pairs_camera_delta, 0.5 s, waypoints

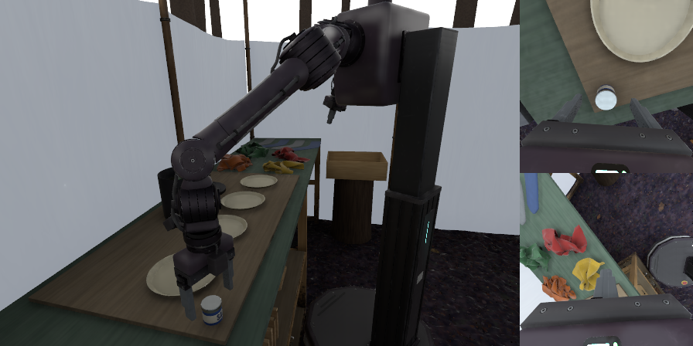R 362 -269 1451, -16 84 51, 64 49 -60, 0. L -99 248 559, 5 95 31, 62 -27 73, 89. Base. Camera 1266, -4 -95 -30

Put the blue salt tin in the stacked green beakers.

R: position x=+0 y=+0 z=+0 rotation rx=+0.1 ry=+0.1 rz=+0.0 | L: position x=+0 y=+6 z=+1 rotation rx=-0.4 ry=+0.0 rz=+0.1 grip=-51 | base forward=+0 left=+0 turn_left=+0.0
